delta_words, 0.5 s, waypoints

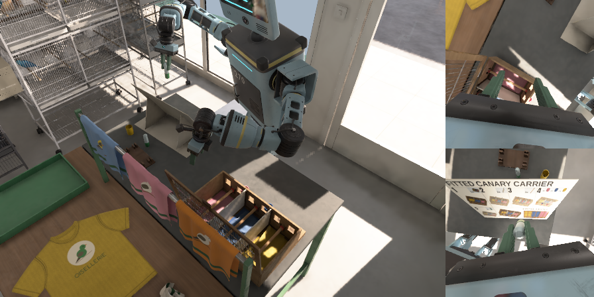R -287 877 1431, -11 96 -24, -91 0 42, 21. L -101 940 872, -19 98 10, 44 0 90, 61. Base. Camera 1242, 0 72 70, 100 0 0

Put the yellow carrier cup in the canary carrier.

R left 3 down 1 away 1 tipaway 0 close 4 L left 2 away 1 tipaway 0 open 1 B523445425
